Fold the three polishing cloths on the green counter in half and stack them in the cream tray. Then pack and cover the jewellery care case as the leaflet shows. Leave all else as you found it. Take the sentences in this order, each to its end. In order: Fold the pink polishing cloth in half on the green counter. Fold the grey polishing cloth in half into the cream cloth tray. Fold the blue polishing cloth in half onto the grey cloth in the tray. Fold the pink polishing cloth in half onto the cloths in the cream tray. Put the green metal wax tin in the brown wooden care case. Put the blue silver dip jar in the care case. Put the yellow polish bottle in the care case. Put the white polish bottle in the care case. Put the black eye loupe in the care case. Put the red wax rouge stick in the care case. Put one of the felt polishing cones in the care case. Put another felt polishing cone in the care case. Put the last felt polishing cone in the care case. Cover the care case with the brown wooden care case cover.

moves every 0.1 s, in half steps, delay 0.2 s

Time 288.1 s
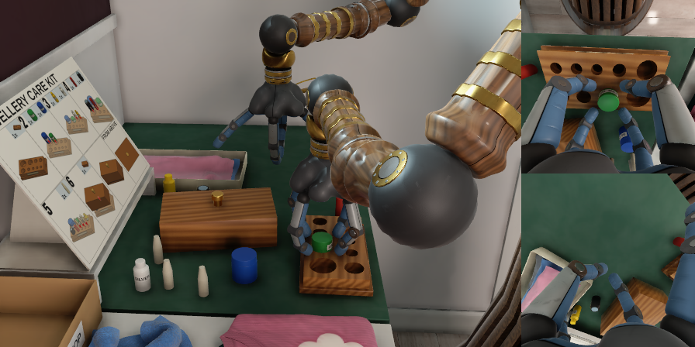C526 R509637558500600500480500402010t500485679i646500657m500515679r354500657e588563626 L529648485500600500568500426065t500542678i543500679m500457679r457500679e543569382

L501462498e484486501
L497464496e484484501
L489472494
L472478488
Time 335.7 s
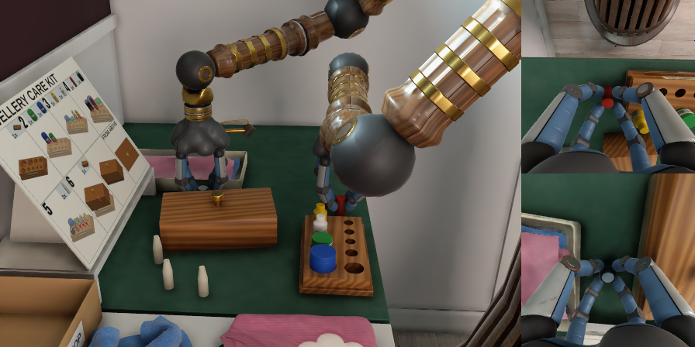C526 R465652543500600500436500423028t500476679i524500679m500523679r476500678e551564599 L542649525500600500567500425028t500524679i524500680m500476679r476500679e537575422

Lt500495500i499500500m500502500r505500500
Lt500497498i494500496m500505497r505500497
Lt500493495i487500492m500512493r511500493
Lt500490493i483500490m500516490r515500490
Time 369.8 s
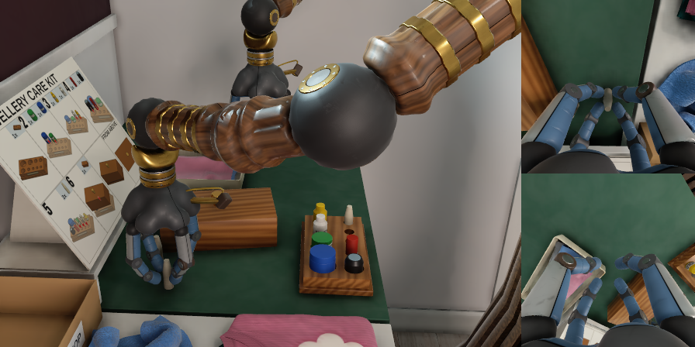C526 R499628565500600500486500401042t500469679i530500679m500531679r469500679e566525638 L456651465500600500567500426027t500524679i523500679m500477679r477500679e522550389

Lt500495500i494500500m500506500r506500500
Lt500495500i494500500m500506500r506500500
Lt500497500i499500499m500504499r501500499
Lt500496498i493500496m500507496r508500496
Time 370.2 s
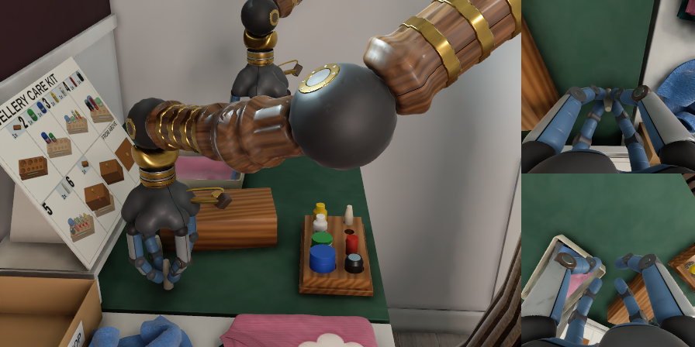C526 R499628565500600500486500401042t500469679i530500679m500531679r469500679e566525638 L456651465500600500567500426015t500518679i517500680m500482680r482500680e522550389

Lt500492495i486500492m500513492r514500492
Lt500489492i482500489m499517489r518500489
Lt500490493i483500490r517500490
Lt500490494m499516491
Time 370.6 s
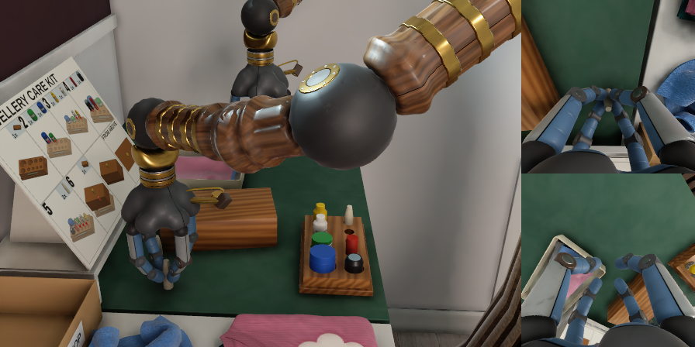C526 R499628565500600500486500401042t500469679i530500679m500531679r469500679e566525638 L456651465500600500567500426013t500517679i516500679m501484679r483500679e522550389

Lm499515491
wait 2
L501490498
L503478499
L504460497
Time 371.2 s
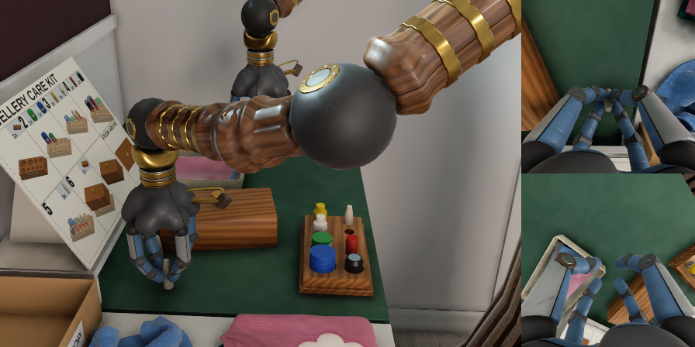C526 R499628565500600500486500401042t500469679i530500679m500531679r469500679e566525638 L456651465500600500567500426012t500517678i516500679m501484678r484500679e522550389

L504448497
L512446499500502500500e491478486
L523450503e494480486
L545454510e501488480
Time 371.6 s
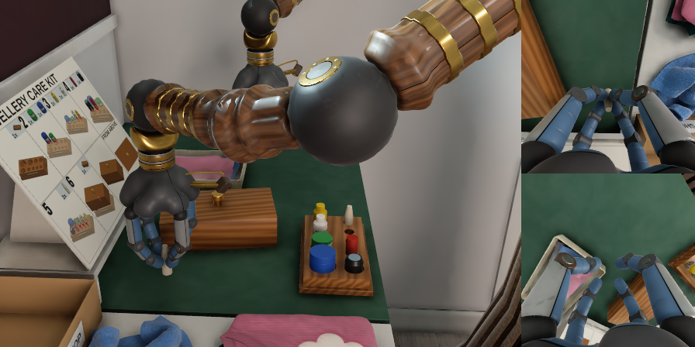C526 R499628565500600500486500401042t500469679i530500679m500531679r469500679e566525638 L456643465499600500567500426012t500517678i516500679m501484678r484500679e522547386

L564458515e507496479
L576466519e510502480
L581472522e512506486
L581484522e513512493
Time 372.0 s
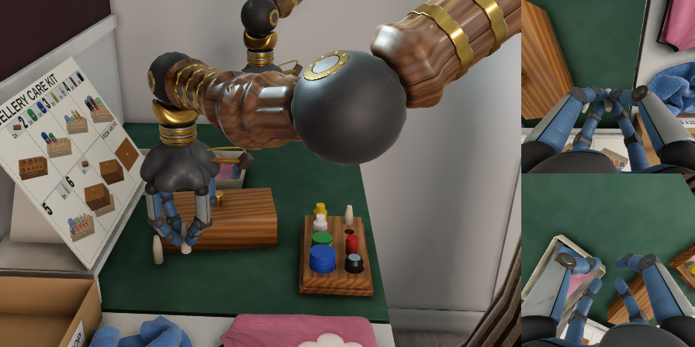C526 R499628565500600500486500401042t500469679i530500679m500531679r469500679e566525638 L467632468499600500567501426012t500517678i516500679m501484678r484500679e522545381

L575494521e511514497
L574498522e511518501
L573500524e509518505
L575500525e508518506
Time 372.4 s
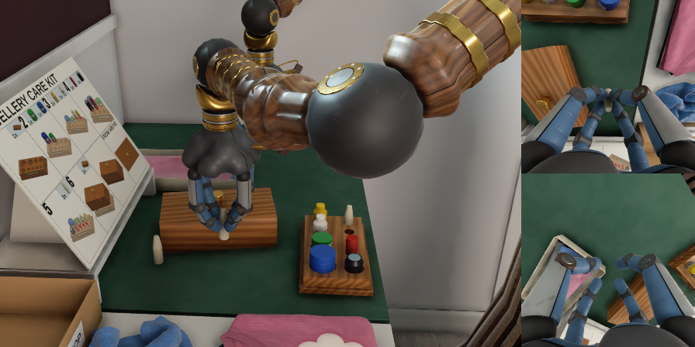C526 R499628565500600500486500401042t500469679i530500679m500531679r469500679e566525638 L482629472499600500567501426012t500517678i516500679m501484678r484500679e526547378

L577500526e509520509
L578500527e508520511
L577500529e506520514
L576500528e506520519
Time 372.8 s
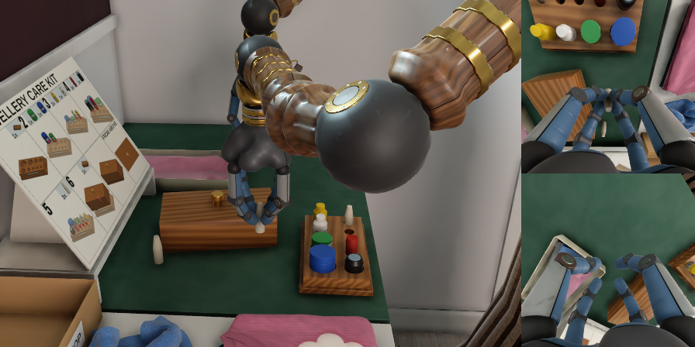C526 R499628565500600500486500401042t500469679i530500679m500531679r469500679e566525638 L501630479499600500567500426012t500517678i516500679m501484678r484500679e528551378

L577500529e505520521
L576500528
L573500529
L570498530
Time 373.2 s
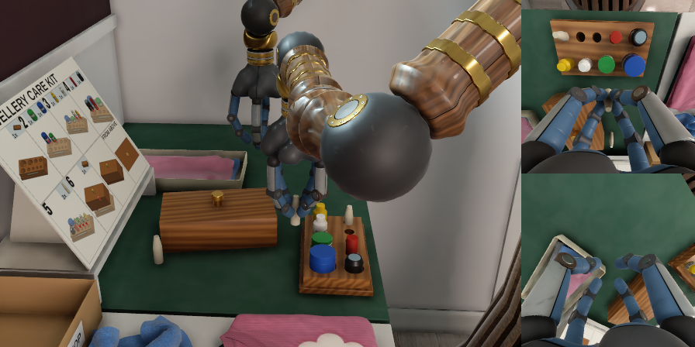C526 R499628565500600500486500401042t500469679i530500679m500531679r469500679e565525638 L517630486499600500567500426012t500517678i516500679m501484678r484500679e530555382

L568500526
L563500526
L560502524e501516528
L555510524
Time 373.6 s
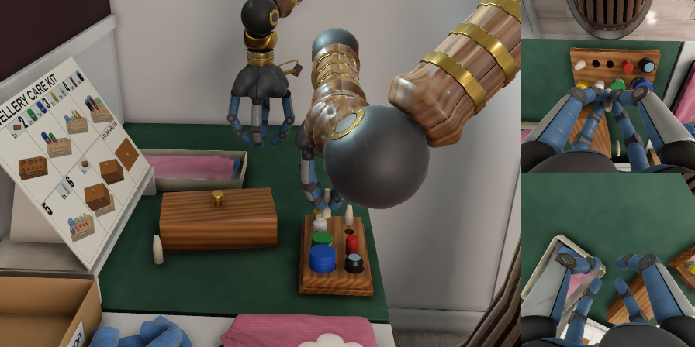C526 R499628565500600500486500401042t500469679i530500679m500531679r469500679e565525638 L532630492499600500567500426012t500517678i516500679m501484678r484500679e531561388

L548524520
L532538512501500498500
L512546502
L504538497
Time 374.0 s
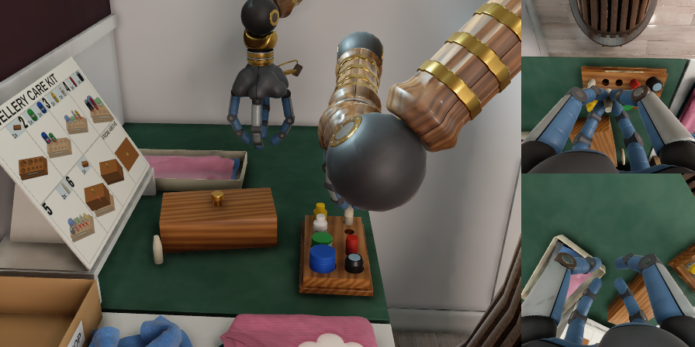C526 R499628565500600500486500401042t500469679i530500679m500531679r469500679e565525638 L542633497500600500567500425012t500517678i516500679m501484678r484500679e532565394

L501524498
Li484499491m498514492r516501491
hold
hold
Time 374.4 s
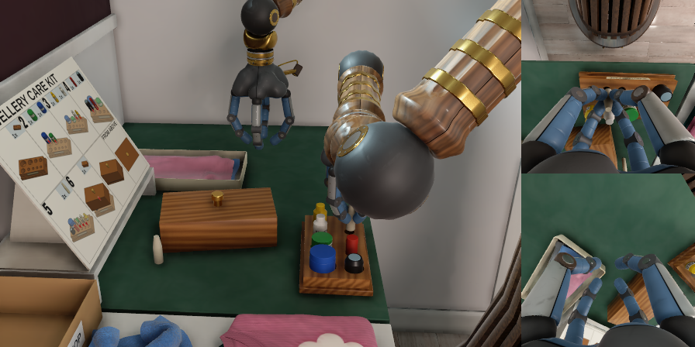C526 R499628564500600500486500401042t500469679i530500679m500531679r469500679e565525638 L544641498500600500567500426012t500517678i516500679m501484678r484500679e535568394

L501500498
L501502503
L500502504
L499504502
L501506498
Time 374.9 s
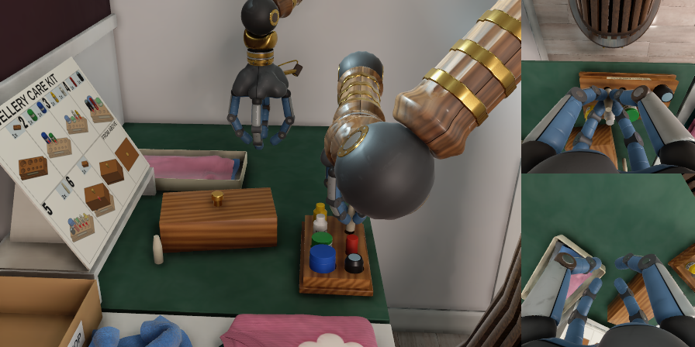C526 R499628565500600500486500401042t500469679i530500679m500531679r469500679e565525638 L544642498500600500567500426012t500517678i516500679m500484678r484501679e535568395

L504506497
L504506497
L501506498
L501506498
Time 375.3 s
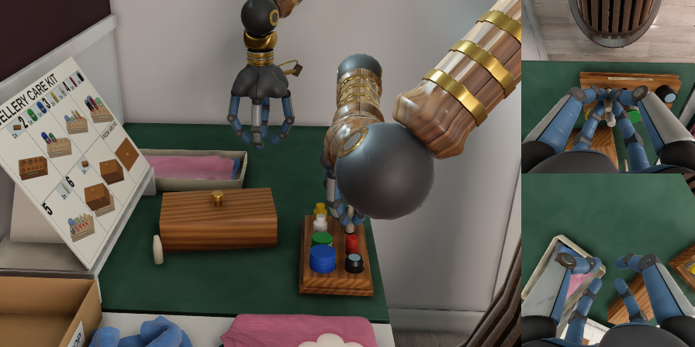C526 R499628565500600500486500401042t500469679i530500679m500531679r469500679e565525638 L544643499500600500567500426012t500517678i516500679m500484678r484501679e535569395

L501506498
L501506498
L501506498
L501506498
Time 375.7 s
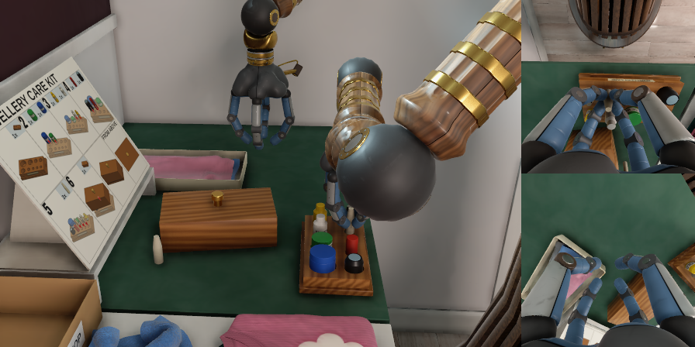C526 R499628565500600500486500401042t500469679i530500679m500531679r469500679e565525638 L544645499500600500567500426012t500517678i516500679m500484678r484501679e536569395

L501506498
L502506496
L504506497
L503506499
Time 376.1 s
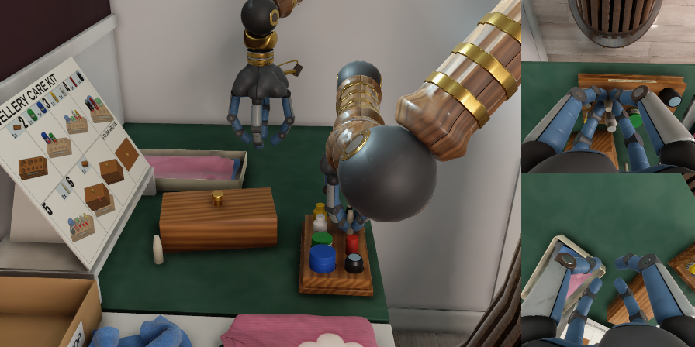C526 R499628565500600500486500401042t500469679i530500679m500531679r469500679e565525638 L543646499500600500567500426012t500517678i516500679m500484678r484501679e536569395

L501506498
L501506498
hold
hold
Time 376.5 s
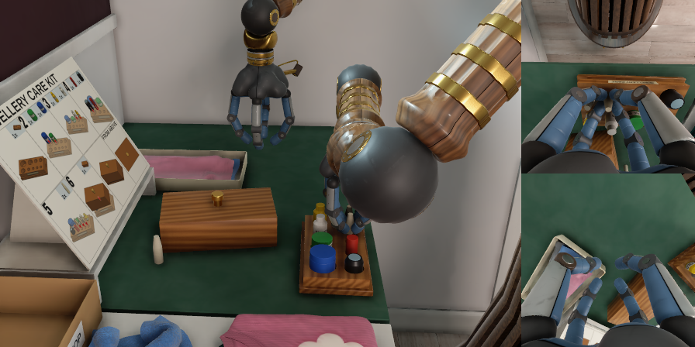C526 R499628565500600500486500401042t500469679i530500679m500531679r469500679e565525638 L543648499500600500567500426012t500517678i516500679m500484678r484501679e537570395

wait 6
Lt500495497i492500495m500507496r509500495
Lt500501500i499500500m500501500r501500500
Li501500500m500499500r499500500
L504500497t500501500i501500500m500498500r498500500
L504500497t500502499i502500499m500498499r498500499
Lt500503500i503500500m500497500r497500500
Lt500504500i504500500m500496500r496500500
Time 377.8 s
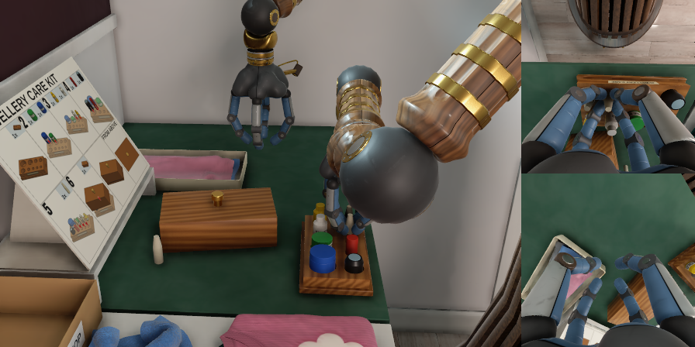C526 R499628565500600500486500401042t500469679i530500679m500531679r469500679e565525638 L543648499500600500567500426015t500518678i517500679m501483679r482501679e537570395

Lt500502500i504500500r496500500
Lt500501500
Lm500498500
hold
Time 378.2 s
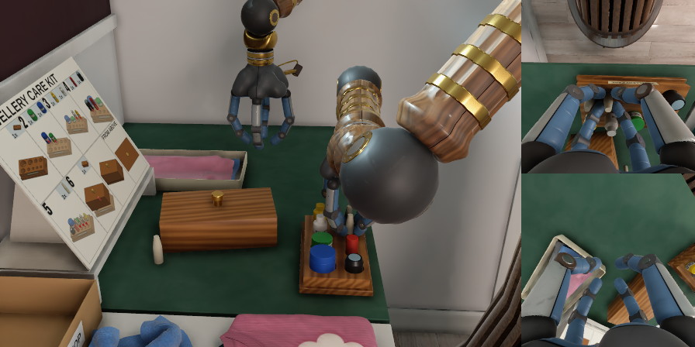C526 R499628565500600500486500401042t500469679i530500679m500531679r469500679e565525638 L544648499500600500567500426022t500522678i520500679m501480679r479501679e537570395

hold
L501488498
L501476498
L501458498
L501446498
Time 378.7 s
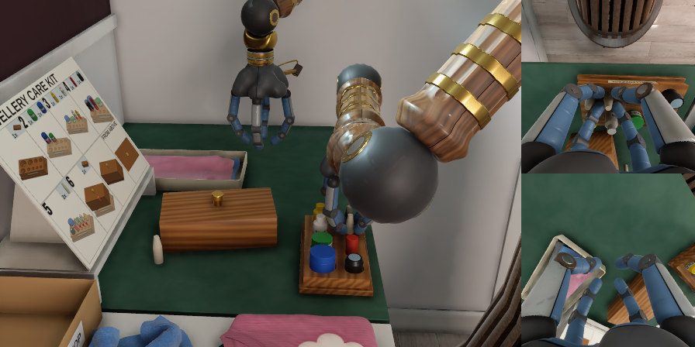C526 R499628565500600500486500401042t500469679i530500679m500531679r469500679e565525638 L543646499500600500567500426025t500522678i522500678m501477679r477501679e537570395

L497450496
L489464494
L465476489499502502500
L443484484
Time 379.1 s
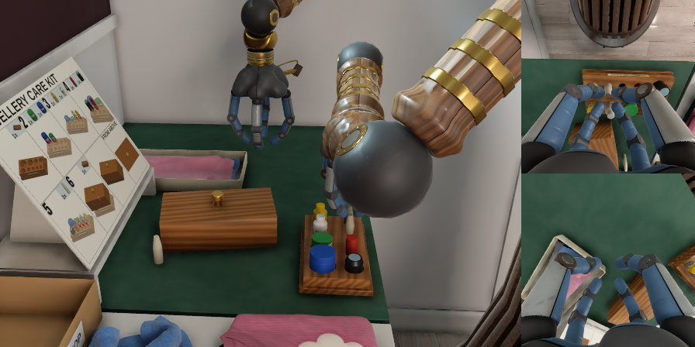C526 R499628565500600500486500401042t500469679i530500679m500531679r469500679e565525638 L543636499500600500567500426025t500522678i522500678m501477679r477501679e535568395

L424486481500504500500e476466481
L416490479500506500500e476464481
L416492479502506501500e480468483
L424492481502506501500
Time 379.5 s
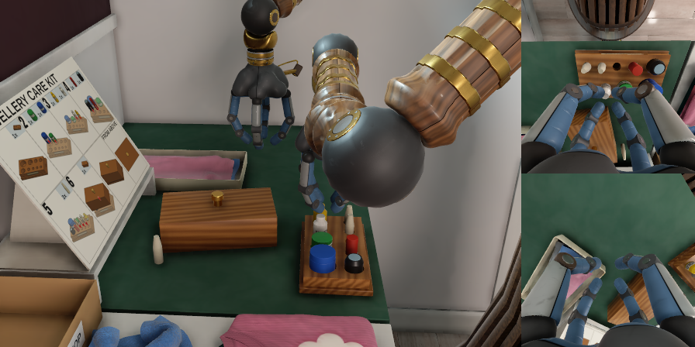C526 R499628565500600500486500401042t500469679i530500679m500531679r469500679e565525638 L529633495500600500565500424025t500522678i522500679m501477679r477501679e531563392

L429492481502506501500
L430494482502506501500
L430494482502506501500
L430494482502506501500e485474494
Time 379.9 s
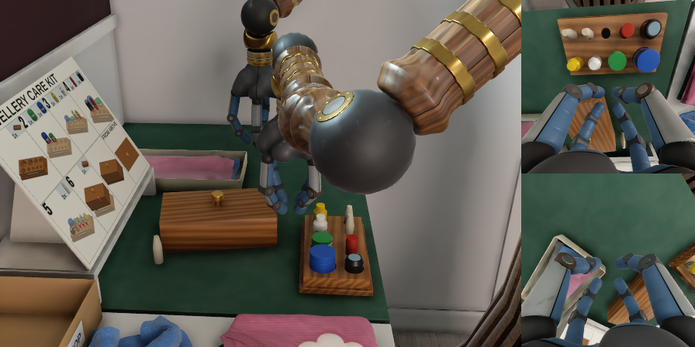C526 R499628565500600500486500401042t500469679i530500679m500531679r469500679e565525638 L512632492500600501561501421025t500522678i522500679m501477679r477501679e527557388

L430494484504508502500e483472494
L430496484504508502500
L431496485504508502500
L432496488504508502500
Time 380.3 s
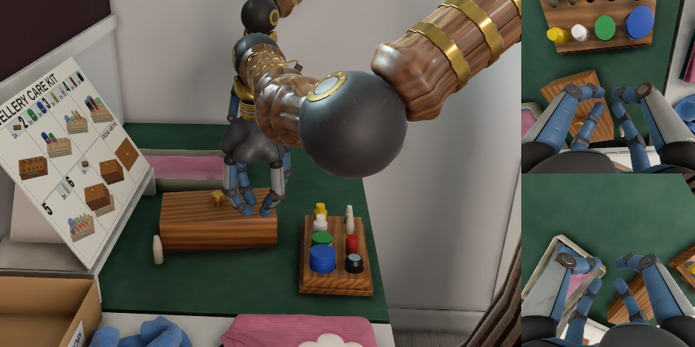C526 R499628565500600500486500401042t500469679i530500679m500531679r469500679e565525638 L498631489500600502557502418025t500522678i522500679m501477679r477501679e524551386

L431496489504508502500
L429496493504508500500e482480513
L427500494504508502500e479478519
L424502495504508502500e481482524
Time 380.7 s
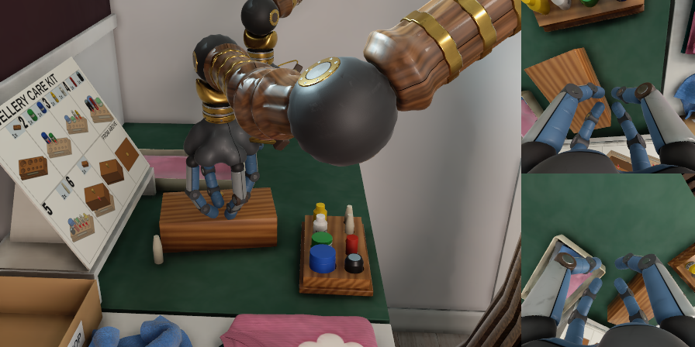C526 R499628565500600500486500401042t500469679i530500679m500531679r469500679e565525638 L482630486500600504552504415025t500522678i522500679m501477679r477501679e522548387

L425506497504508502500e482486531
L425508497504508502500
L432512496504506502500
L439516496504504502500
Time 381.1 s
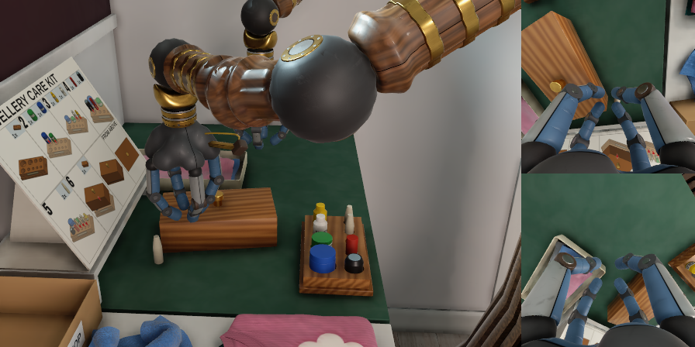C526 R499628565500600500486500401042t500469679i530500679m500531679r469500679e566525638 L465631486501600507546506412025t500522678i522500679m501477679r477501679e517543392

L455524495
L471532494
L485528494
L493520496
